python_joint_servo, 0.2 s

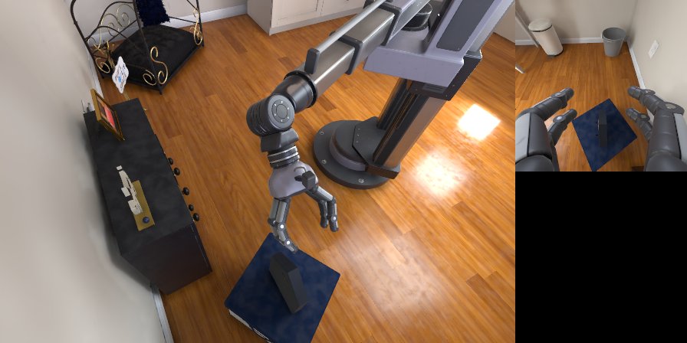R joints -69 177 153 47 -72 16, 208 890 704, -54 54 -64, 71 70 0, 78, tips 18 -47 147, 18 47 147, -18 47 147, -18 -47 147. Torso joints 533. Camera 254 1135 1225, 16 -56 -82, -95 -31 3
arm.servo_j([-1.204, 0.177, 0.153, 0.825, -1.251, 0.283])
arm.gripper.move(0.078)
arm.move_thumb(0.018, -0.047, 0.147)
arm.move_index(0.018, 0.047, 0.147)
arm.move_middle(-0.018, 0.047, 0.147)
arm.move_ring(-0.018, -0.047, 0.147)
torso.move(0.533)

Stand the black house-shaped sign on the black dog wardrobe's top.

arm.servo_j([-1.202, 0.177, 0.153, 0.842, -1.249, 0.276])
arm.move_thumb(0.018, -0.047, 0.146)
torso.move(0.505)
